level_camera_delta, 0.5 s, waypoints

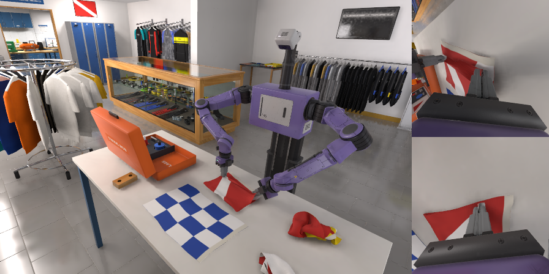R 122 755 1144, 0 100 0, 82 0 57, 3. L 275 748 965, -39 74 54, 33 66 -67, 6. Base. Camera 776, 1 41 91, 100 -2 0

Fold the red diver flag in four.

R501505501500500500499 L501504499500499500494 B500500500
